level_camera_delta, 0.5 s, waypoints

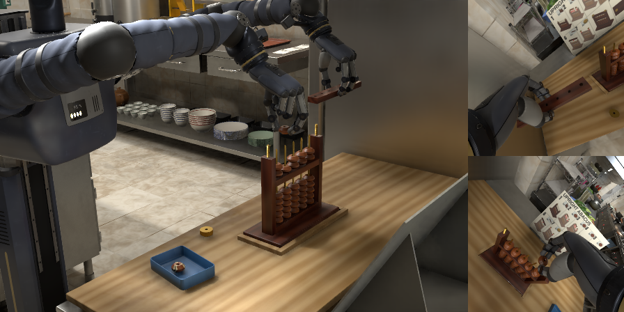R 94 362 1177, 0 100 0, 90 0 -44, 19, tips 15 29 124, 24 63 125, 6 64 126, -10 43 56, -22 42 51. L 243 356 1458, 0 100 0, -76 0 65, 23, tips 14 -27 124, 24 -65 126, 6 -65 125, -10 -43 56, -22 -42 51. Base. Camera 614, -1 34 94, 100 3 0

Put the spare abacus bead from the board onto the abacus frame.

R500518500500500500485t501506499i499497500m500496499r500500500l500500500 L500500500500500500485t502485496i499508498m500507497r500500500l500500500 B500500500
